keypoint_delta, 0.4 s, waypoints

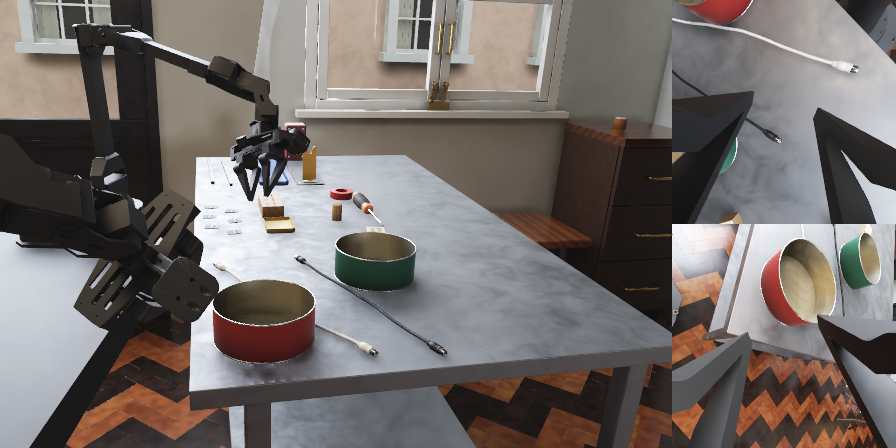R -170 291 612, 24 67 70, 53 -70 48, 50. L -132 304 1052, 5 86 -50, -69 39 61, 46. Camera 447, 1 32 95, 100 -4 0

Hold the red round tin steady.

R543517534542499484470504507 L537511466530514559475528531
